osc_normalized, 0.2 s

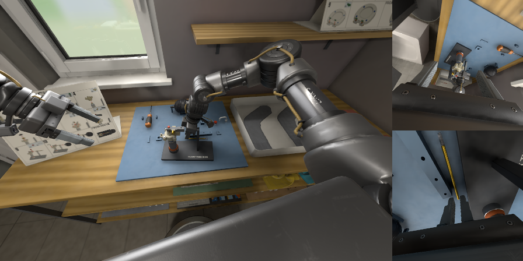R 546 -94 861, 7 25 -97, -96 29 0, 13. L 462 212 1100, 0 -56 -83, 100 0 0, 87. Base. Head -16 50. Camera 126 -21 1400, 62 -18 -76, -28 -96 0

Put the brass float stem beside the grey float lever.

[0.065, -0.164, 0.078, -0.090, 0.026, 0.000, 0.77, 0.000, 0.000, 0.000, 0.000, 0.000, 0.000, -0.58, 0.000, 0.000, 0.000, 0.000, 0.000]
